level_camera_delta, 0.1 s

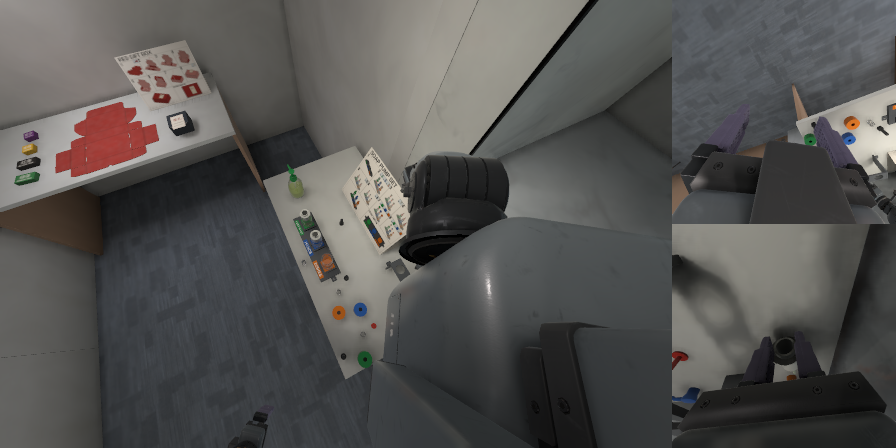R 405 1038 206, 13 96 -23, 88 -1 48, 31. L -194 758 -264, 0 100 0, 18 0 98, 94. Base. Head -80 66. Camera 1072, 0 91 41, 100 0 0

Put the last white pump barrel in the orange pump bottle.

R501500499500500500498 L500500500 E501500
